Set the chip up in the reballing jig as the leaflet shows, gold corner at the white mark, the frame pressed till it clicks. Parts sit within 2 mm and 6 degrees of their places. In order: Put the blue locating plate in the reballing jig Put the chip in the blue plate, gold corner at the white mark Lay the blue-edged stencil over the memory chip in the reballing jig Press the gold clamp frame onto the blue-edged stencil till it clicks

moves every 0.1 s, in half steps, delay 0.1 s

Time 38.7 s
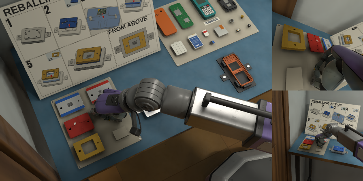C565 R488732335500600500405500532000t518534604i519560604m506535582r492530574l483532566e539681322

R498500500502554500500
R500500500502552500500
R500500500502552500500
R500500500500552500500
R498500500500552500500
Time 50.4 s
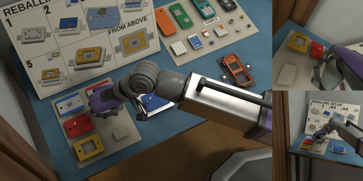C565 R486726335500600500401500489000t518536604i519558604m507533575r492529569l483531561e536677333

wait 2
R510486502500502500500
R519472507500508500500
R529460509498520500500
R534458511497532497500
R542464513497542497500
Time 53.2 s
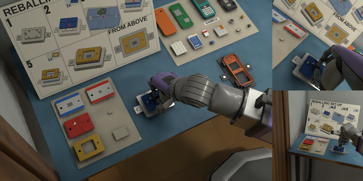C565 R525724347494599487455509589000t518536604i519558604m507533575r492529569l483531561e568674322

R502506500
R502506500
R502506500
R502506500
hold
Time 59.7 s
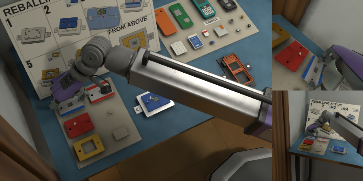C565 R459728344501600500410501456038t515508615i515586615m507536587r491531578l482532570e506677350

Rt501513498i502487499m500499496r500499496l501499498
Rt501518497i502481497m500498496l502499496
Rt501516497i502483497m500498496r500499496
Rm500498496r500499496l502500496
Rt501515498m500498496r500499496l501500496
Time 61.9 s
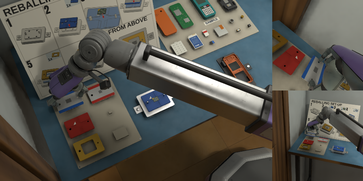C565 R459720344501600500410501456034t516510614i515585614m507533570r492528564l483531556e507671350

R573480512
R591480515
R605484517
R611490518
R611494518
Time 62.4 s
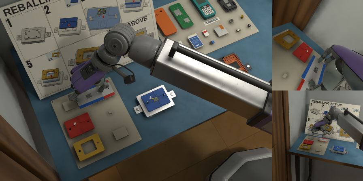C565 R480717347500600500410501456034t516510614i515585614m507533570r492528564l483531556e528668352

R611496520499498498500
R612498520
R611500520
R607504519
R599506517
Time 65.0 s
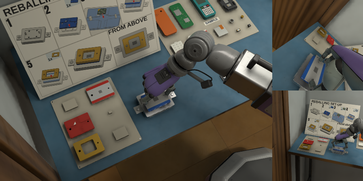C565 R524724348500600502411501455034t515510614i515585614m507533570r492528564l483531556e569674349

Rt500499502i500501502r500500499
Rt500498503i500501503r500500499
Ri500502503
Rt501496505i500503505
Rt500496505i500504504
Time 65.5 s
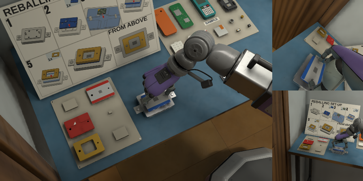C565 R524723348500600502411501455036t515509617i514587618m507533570r492529565l483531556e569674349

Rt500496504
Rt500499502
R500502500t500501500i501504500
R500492502t500501499
R500484500t499501499
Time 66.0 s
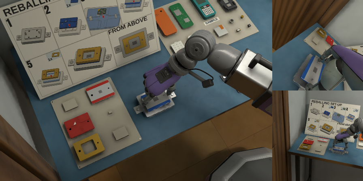C565 R524723348499600501411500455040t515505621i514589621m507533570r492529565l483531556e569673349

R502476500t498501499
R502474500t499500499i500499499m500501507r500500503l500500502
R502476500m500502509l499500509
R502482500t500499500m500502509r499502509l499500507
Ri500499500m500503508l500501509
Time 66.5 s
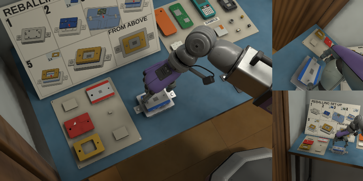C565 R524718348500600502411501455040t514506620i515590620m507534577r492529568l482530561e568669349

R502496500m500502507r499501504l500501505
Rm499501506r500501503l500502504
Rr500501503l500501502
Rt501500500l500501502
R504498501t501498500i501503500m500502505
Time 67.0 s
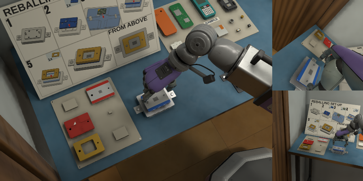C565 R524717348500600502411501455042t514506620i515589620m506536586r491531576l482532568e568669349

Rt501493502i504507500m499514521
Rt501488502i506511499m499537533l500500501
Rt500487501i506510499m500556530r500500501
Rt500491500i505507499m501549516l500500501
Ri503504499m502534503l501500501
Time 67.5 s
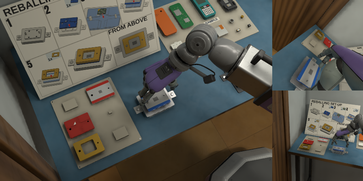C565 R524717348500600502411501455089t515492622i522602620m505589624r491531578l482532569e569669349

Rm501516499l501500502
hold
R500498498t500502500i500499501m500498500l500500501
R488498491t500505500i500496501m500495500
R472496480t500505500m500495500
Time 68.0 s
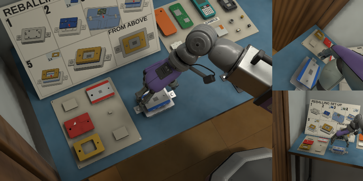C565 R524717347500600502411501455093t515493622i524602620m506601623r491531579l482532571e568669348

R451496465t500505500i500497501m500496500
R435494455
R418492442t500502500
R407492435i500497501
R400492429498502501500t500504500i500499500m500497500r500500499
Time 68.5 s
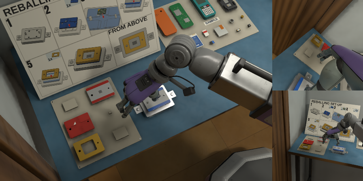C565 R506716335501600502411501455085t515498622i524599621m506598623r491531579l482532571e551667339

R400492429t500509501i500497501m500495501r500499496l501500498
R400496429t500499500i500499500m500501500r500500499l500501500
R404502432t500497500m500502500
R416510439
R432514452
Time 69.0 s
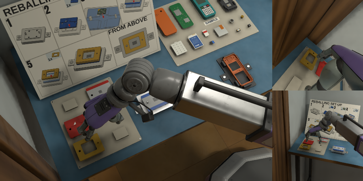C565 R481716318501600501410501456083t515499622i524596621m506597623r491532578l482533570e528668327

R451516465
R469514478498500501500
R488508491
hold
hold
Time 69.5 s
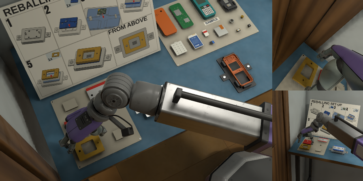C565 R473719313501600500410501456083t515498622i524596621m506597623r491532578l482533570e521670323

hold
R505504495
R508510492
R509516488
R509516490
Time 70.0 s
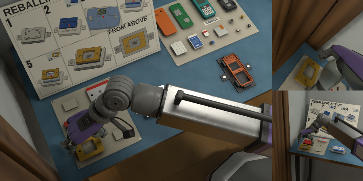C565 R474721312500600500410500456083t515498622i524596621m506597623r491532578l482533570e522672322

R506518491500502502500
R505518495
R504518499
R502514500
R502508500
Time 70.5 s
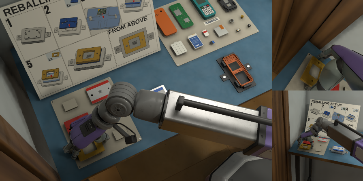C565 R475726311500600500410500457083t515498622i524596621m506597623r491532578l482533570e523676320

hold
hold
Rt500503500i500497501m500497500
Rt500504500i500495501m500496500
Rt500504500m500495500
Rt500504500i500496501m500495500
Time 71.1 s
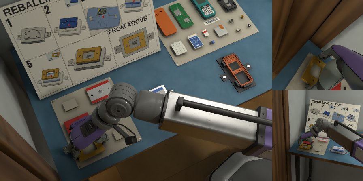C565 R475727310500600500410500457076t515501622i524592622m506593623r491532578l482533570e523677320

Rt500504500i500496501m500495500
Rt500508500i500491501l501500500
Rt501528498i499481501m500487499r500499496l501499498
Rt503547490i498473499m500477496l501499496
Rt504549489i498474499r500499496l502499496
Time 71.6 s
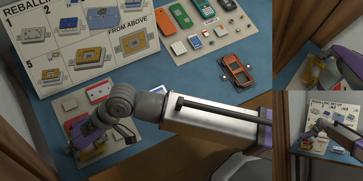C565 R475727310500600500410500457070t514503622i524588623m506588623r492531576l482532568e523677320

Rt504545490r500499496l502500496
Rt504539493i499479499m499483497r500499496l502500496
Rt503532495i499483500m499486498r500499496l501499496
R502492500t503524497i499486500m499490499r500499496l500499496
R502482500t502518499i499489501m500493500r500499496l500499496
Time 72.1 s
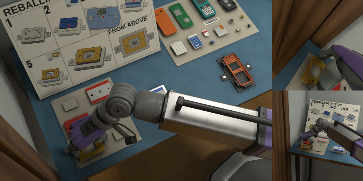C565 R475727311500600500410500457070t515503623i524588623m506589623r492530571l484531562e523677320

R502472500t501513499i499491501m500495500r500499496
R502470500t500510500i499492501m500496500r500499496l501500498
R502470500t500508500i499493501m500497500r500500496
R502472500t500510500i500492501l500501501
R502476500t501517499i500490500m500494499
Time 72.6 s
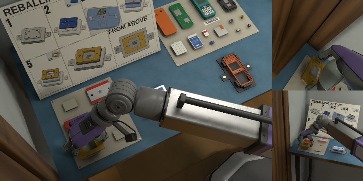C565 R475720311500600500410500457072t515502623i524589623m506589623r492528566l484531557e523671320

Rt501524498i499486500m500490499l500500501
Rt502529497i499484500m499488499r500501497
Rt501526497i499486500m499489499l501500500
Rt501522498i499488500m500491499l501500500
R504496501t501517499i499490501m500494500
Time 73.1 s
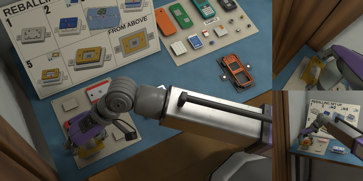C565 R475719311500600500410500457071t515503622i524588622m506589623r492529565l483531557e523670320

R517492513t501514500i499491501m500495500r499500498
R532490529t501511500i499492501m500496500
R553488551t501513500i499491501m500495500
R568486565t501516499i499490500m500494499
R578488574502500499500t500518499i499489501m500493500
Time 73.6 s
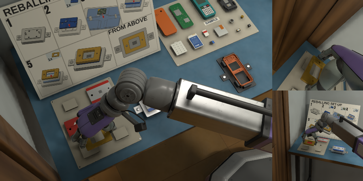C565 R484717319499600500410499457072t516502622i524589623m506589623r492529564l483531557e532669327

R580492576t501519499i499489501
R581494578t500517499
R581496578t501518499
R581498578502502499500t501521498i499487500m499491499
R581500578t501522498
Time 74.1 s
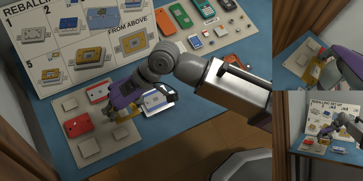C565 R504716338500600501410500457071t515503622i524589623m506589623r492529564l483531557e550668342

R578502576
R571504568t501520499
R556504554t501517499i500489501m500493499
R540504537t501515500i500491501m500494500
R520502519t500513500m500495500
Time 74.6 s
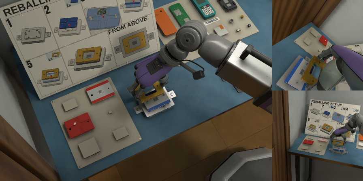C565 R519718352500600501409500458071t515503622i524589622m506589623r492529564l483531557e563669352

Rt500512500i500491501
Rt500514500
Rt501517499i499490500m500494499
Rt501519499i499489501m500493500
R505498495t501521498m500492499
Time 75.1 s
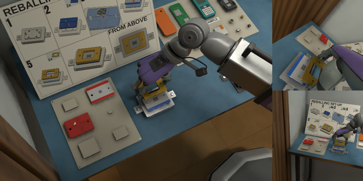C565 R520718354500600501409501458071t515503622i524589623m506589623r492529564l483531557e564669354

R510500484502500500500t501518499m500493500
R514502477t501518499m500492499
R516502471t502521498i499487500m500491499
R515504475t502522498i499486500m500490499
R511510480
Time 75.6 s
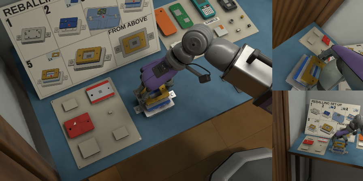C565 R523719348500600503409501458071t515503622i524589622m507589623r492529564l483531557e567670349

R507514489t501520499i499488501m500491500
R503516495t501517499i499489501m499493500
R502512499t501515500i499490501m499494500
hold
Rt501517499
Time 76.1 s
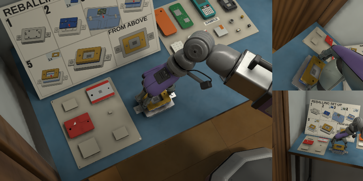C565 R524722347500600502409501458072t515502622i524589623m506589623r492529564l483531557e568673347

Rt501519499i499489501m500493500
Rm500493499
hold
R502500500t501520498
R502502500t501521498i499488500m500493499
